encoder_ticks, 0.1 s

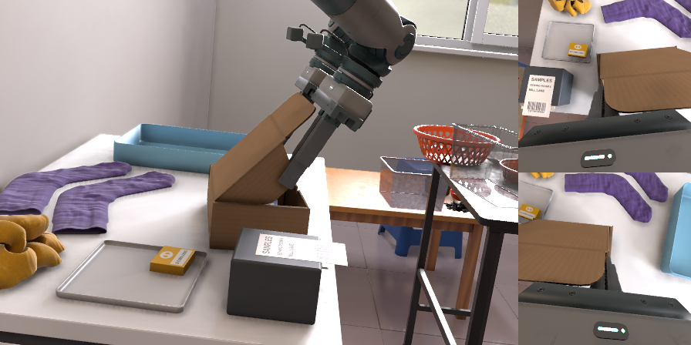R joints 72 49 -116 129 -157 66 95, 501 -210 118, 46 10 -88, 13 -99 -4, 2. L joints 78 5 -122 119 41 -88 140, 467 -11 118, 47 7 -88, 21 -98 4, 2. Torso joints 879. Camera 463 955 374, 5 -97 -25, -99 -8 9
2864,2603,731,3519,267,2803,3127,2,2933,2102,657,3397,2511,1049,3645,2,879

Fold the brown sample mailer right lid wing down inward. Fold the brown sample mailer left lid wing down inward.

2867,2600,729,3516,276,2797,3119,0,2934,2102,658,3395,2515,1057,3636,38,879
